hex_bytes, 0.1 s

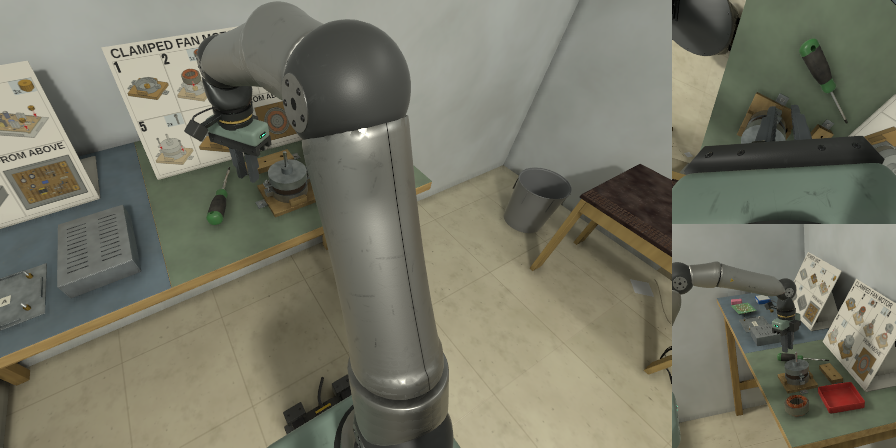R -184 440 545, -1 100 -2, -90 0 44, 20. Base. Camera 540, 0 74 68, 100 0 0

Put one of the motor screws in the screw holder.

7C47FA7E47F17DDA96D08800800800
